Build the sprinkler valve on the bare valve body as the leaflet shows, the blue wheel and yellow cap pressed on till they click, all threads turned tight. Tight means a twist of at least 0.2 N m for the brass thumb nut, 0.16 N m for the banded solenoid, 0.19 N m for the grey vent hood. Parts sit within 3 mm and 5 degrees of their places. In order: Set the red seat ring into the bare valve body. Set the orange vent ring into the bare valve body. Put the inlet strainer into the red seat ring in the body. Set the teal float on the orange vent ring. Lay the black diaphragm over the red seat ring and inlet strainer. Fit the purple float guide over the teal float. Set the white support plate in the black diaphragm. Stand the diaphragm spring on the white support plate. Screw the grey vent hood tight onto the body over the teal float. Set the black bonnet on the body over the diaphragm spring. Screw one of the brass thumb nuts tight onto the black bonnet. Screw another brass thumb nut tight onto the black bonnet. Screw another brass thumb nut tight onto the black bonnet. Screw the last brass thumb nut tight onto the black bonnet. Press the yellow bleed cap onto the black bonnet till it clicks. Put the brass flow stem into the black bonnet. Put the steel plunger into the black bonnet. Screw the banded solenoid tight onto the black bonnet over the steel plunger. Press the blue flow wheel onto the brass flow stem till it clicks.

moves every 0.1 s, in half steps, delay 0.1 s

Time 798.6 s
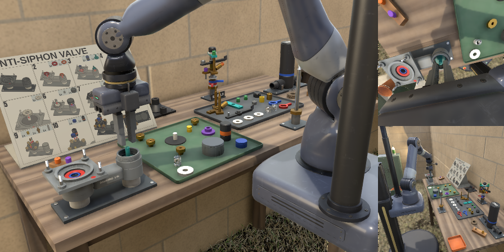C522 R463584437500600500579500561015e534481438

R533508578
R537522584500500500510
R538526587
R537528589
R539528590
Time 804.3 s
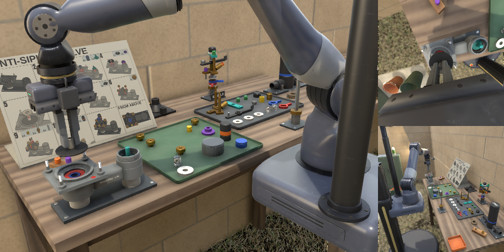C522 R437578416500600500579500561011e517494430

hold
R502512501
R502524501
R502526501
R502524501
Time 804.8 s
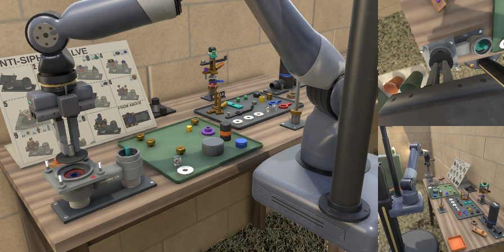C522 R437581416500600500579500561011e517495430

R502524501
R502522501
R502520501
R502518501
R502510501
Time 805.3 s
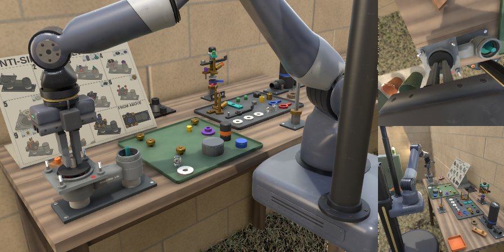C522 R437587416500600500579500561011e515496429

hold
hold
R502498501500500500507
hold
hold
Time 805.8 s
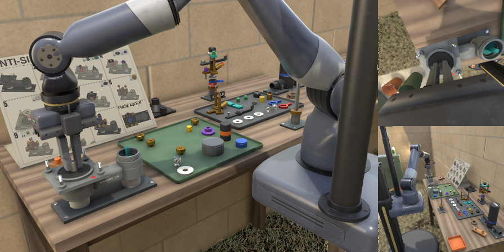C522 R437589416500600500579500561015e514497429

hold
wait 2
R502472501
R507448505
R524452525
R542472550
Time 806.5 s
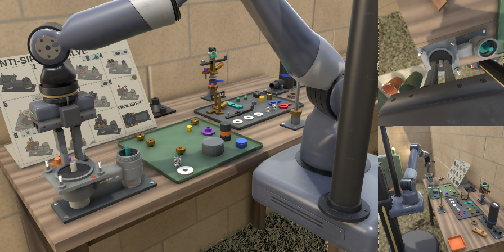C522 R437585416500600500579500561018e516495430

R557490571
R567504579500500500516
R568512582
R568512582
R568514582
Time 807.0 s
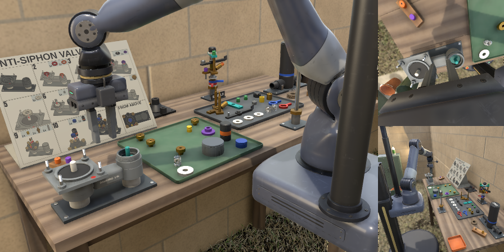C522 R453582435500600500579500561032e528484438

R568516582
R566520581
R568522582
R567522579
R568524582
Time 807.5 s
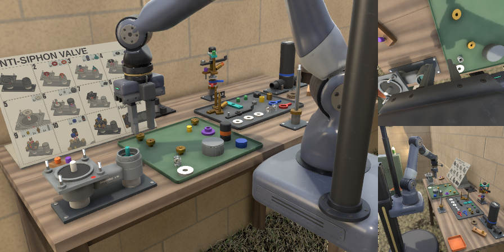C522 R471587457500600500579500561034e539478447

R566524581
R568522582
R568522582
R567524579
R567524579
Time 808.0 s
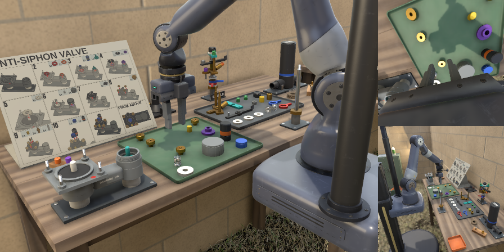C522 R489594480499600500579501561034e546476455

R566522581501500498500
R563522578
R560520570
R547516554
R532510537
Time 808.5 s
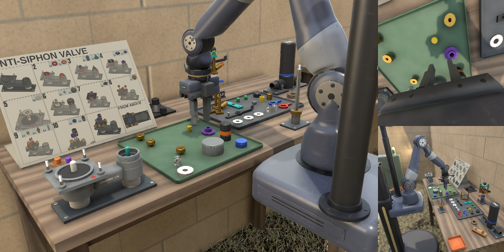C522 R507600501500600500579500561034e550477465

R516504519
hold
hold
hold
hold
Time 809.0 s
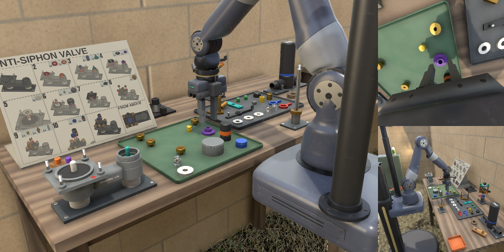C522 R511602506500600500579500561034e550478468

R499516497
R499532497
R501534498
R500526500
R501516498
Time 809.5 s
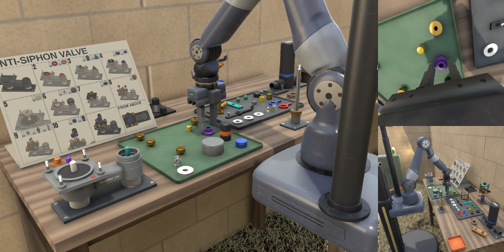C522 R511608505500600500579500561034e547480471

R503504499
hold
R502498501500500500482
hold
hold
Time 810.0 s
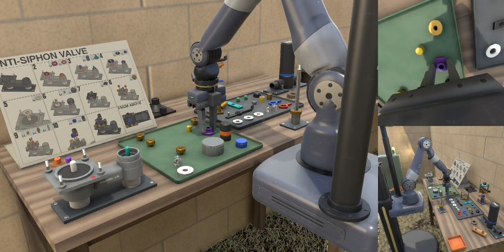C522 R511609505500600500579500561030e546481472

hold
hold
R503500499500500500492
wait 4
R500476496
R492454488
R475452462
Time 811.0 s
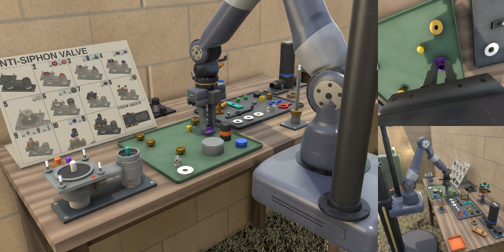C522 R511607505500600500579500561021e547480471

R457462437
R448466422
R447468420
R447468418
R447468420
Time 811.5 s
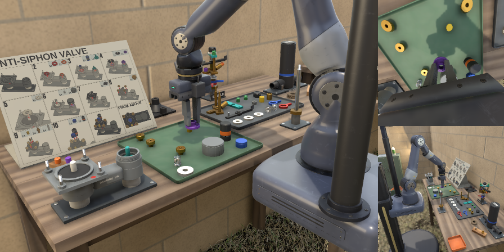C522 R499596489501600501579499561021e549476459

R447468420
R447468420
R447468420
R447468420
R448468420
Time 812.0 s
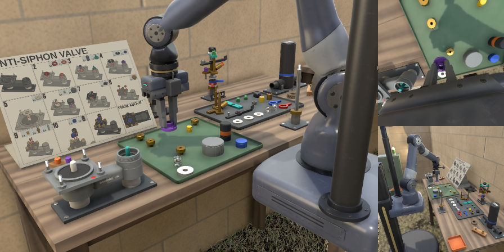C522 R484588466501600501579499561021e547475449

R448468420499500502500
R447468420
R449470423
R453476429
R462486441
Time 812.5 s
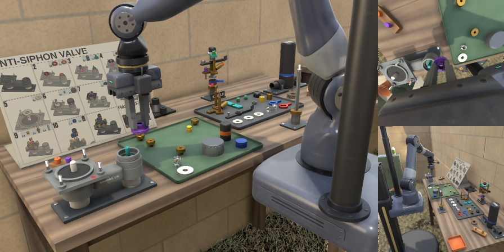C522 R467579442500600501579499561021e541477442

R477506462
R488520482
R495516496
hold
hold
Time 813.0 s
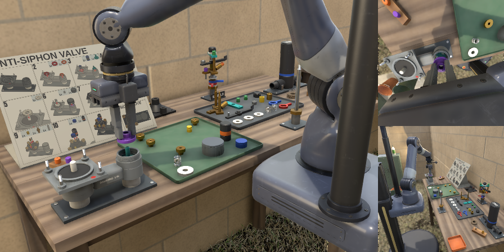C522 R462581435500600500579500561021e536480438

hold
R502512501
R502528501
R500532500
R502526501
R502524501
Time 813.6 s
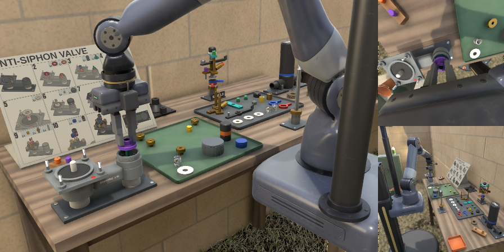C522 R462585435500600500579500561021e533481438

R502522501
R502512501
R502504501
hold
hold
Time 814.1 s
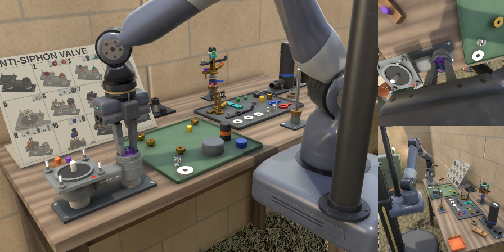C522 R462590435500600500579500561021e531482438

R502498501499500502510
R502498501500500500506
hold
hold
hold
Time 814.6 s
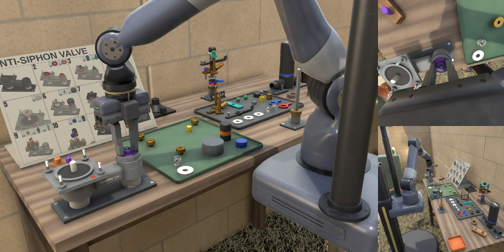C522 R462590435500600500579500561027e531482438

hold
R502474501
R507454503
R532460511
R557480519
R576502527
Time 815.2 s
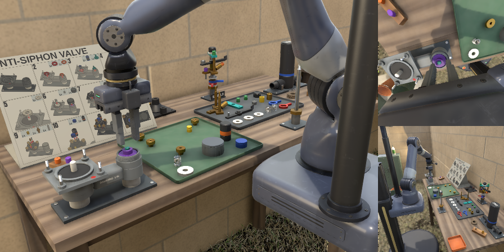C522 R465584436500600500579500561027e536479439

R582524532500500500525
R577548529
R567566526
R559568520
R551562519
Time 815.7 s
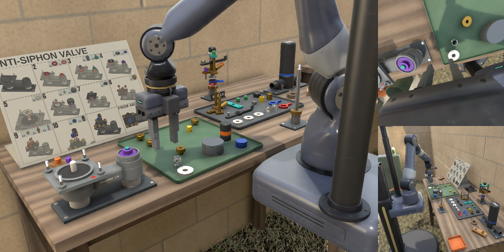C522 R484593443500600500579500561045e546475441

R540548514
R526534511
R513516505
hold
hold
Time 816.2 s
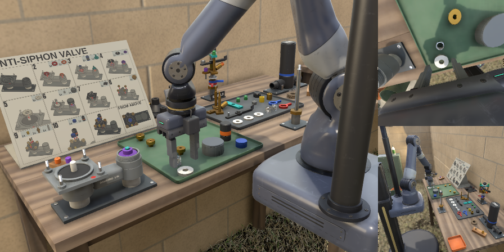C522 R493604446500600500579500561052e542476443

R502498501
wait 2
R502514501
R502528501
R502530501
R502524501
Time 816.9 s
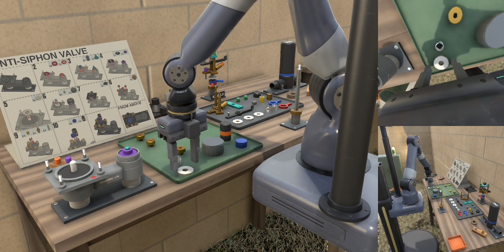C522 R494607446500600500579500561052e540478443

R502514501
R502504501
hold
R502498501497500501482
hold
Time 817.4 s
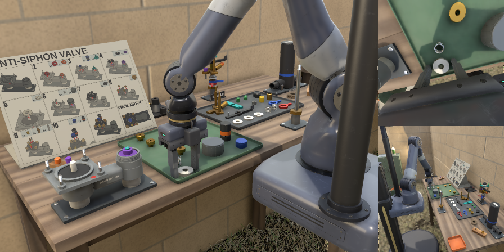C522 R494611446500600500579500561052e537479443

R502498501500500500500
hold
hold
R502500501500500500493
hold
R502500501500500500504
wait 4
R500472500
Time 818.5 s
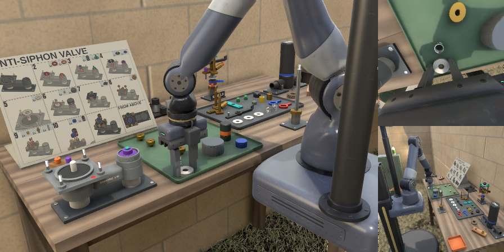C522 R494611446500600500579500561039e537479443

R494442498
R476426486
R453422472
R438422466
R429426462
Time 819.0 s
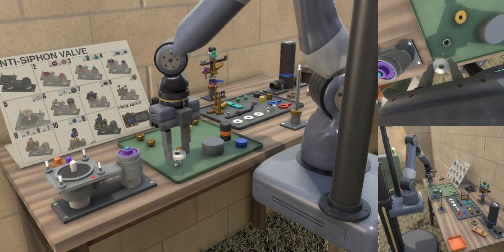C522 R488596443500600500579500561039e545475441

R422444457
R412458451
R408470449
R407474449
R408476451
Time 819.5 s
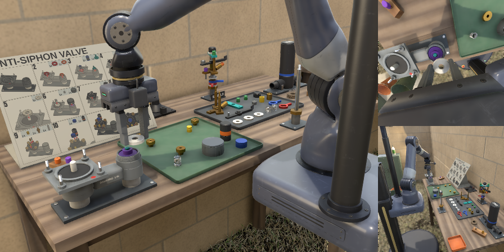C522 R467583432501600500579499561039e537479437

R409476452
R417482455
R428490460
R452508474
R477522488
